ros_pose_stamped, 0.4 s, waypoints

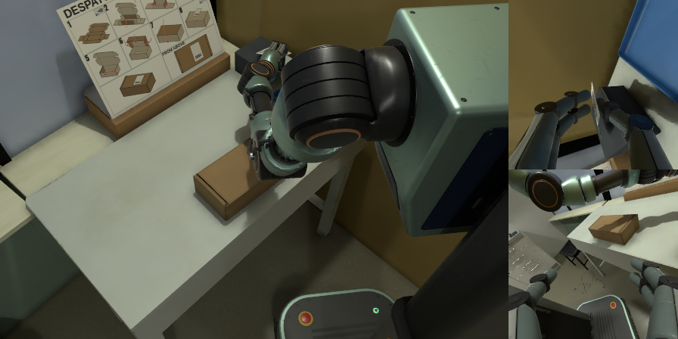R 289 -30 178, -10 90 -42, 91 -9 -41, 105, tips 0 -61 145, 12 61 146, -12 61 147. L 720 157 116, 83 -43 -35, -31 16 -94, 5, tips 0 11 146, 12 -11 147, -12 -11 147. Base. Camera -288 378 926, 59 -9 -80, -12 -99 3
right_pose: {position: {x: 0.2890, y: -0.0304, z: 0.1777}, orientation: {x: -0.693, y: -0.480, z: -0.256, w: 0.474}}
right_gripper: {position: 0.1051}
right_thumb: {thumb_x: 0.0000, thumb_y: -0.0614, thumb_z: 0.1452}
right_index: {index_x: 0.0115, index_y: 0.0609, index_z: 0.1464}
right_middle: {middle_x: -0.0115, middle_y: 0.0607, middle_z: 0.1466}
left_pose: {position: {x: 0.7202, y: 0.1567, z: 0.1163}, orientation: {x: -0.424, y: 0.703, z: -0.488, w: 0.296}}
left_gripper: {position: 0.0050}
left_thumb: {thumb_x: 0.0000, thumb_y: 0.0110, thumb_z: 0.1456}
left_index: {index_x: 0.0115, index_y: -0.0114, index_z: 0.1467}
left_middle: {middle_x: -0.0115, middle_y: -0.0107, middle_z: 0.1466}
base: {forward: 0.0000, left: 0.0000, turn_left: 0.000}

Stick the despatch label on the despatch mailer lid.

right_pose: {position: {x: 0.2891, y: -0.0306, z: 0.1776}, orientation: {x: -0.693, y: -0.480, z: -0.256, w: 0.474}}
right_gripper: {position: 0.1053}
right_thumb: {thumb_x: 0.0000, thumb_y: -0.0615, thumb_z: 0.1452}
right_index: {index_x: 0.0115, index_y: 0.0609, index_z: 0.1467}
right_middle: {middle_x: -0.0115, middle_y: 0.0613, middle_z: 0.1465}
left_pose: {position: {x: 0.7125, y: 0.1511, z: 0.1367}, orientation: {x: -0.424, y: 0.702, z: -0.489, w: 0.297}}
left_thumb: {thumb_x: 0.0000, thumb_y: 0.0116, thumb_z: 0.1456}
left_index: {index_x: 0.0115, index_y: -0.0119, index_z: 0.1467}
left_middle: {middle_x: -0.0115, middle_y: -0.0109, middle_z: 0.1465}
